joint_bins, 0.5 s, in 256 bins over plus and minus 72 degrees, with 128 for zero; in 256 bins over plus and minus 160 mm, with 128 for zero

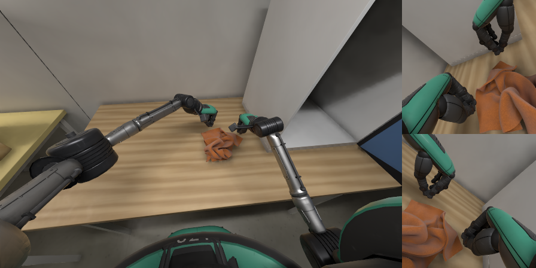R joints 5 18 -5 116 6 -68 16, 511 -237 909, 20 -1 -98, 98 -6 20, 0, tips 13 41 124, 22 49 125, 4 50 125, -12 51 122, -27 53 110. L joints 66 7 -74 55 77 -43 -22, 584 -107 893, 5 -11 -99, -48 87 -12, 0, tips 13 -39 124, 21 -48 125, 4 -49 125, -13 -51 122, -28 -53 109. Torso joints 320. Base. Head -6 46. Camera 103 -8 1374, 66 -7 -75, -10 -100 1

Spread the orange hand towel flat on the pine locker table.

126 126 128 128 122 129 132 120 127 105 128 129 148 129 128 149 128 128 149 127 127 147 128 129 129 122 134 106 130 167 131 127 152 129 128 105 130 128 107 129 128 106 128 127 107 128 128 128 128 128 128 128
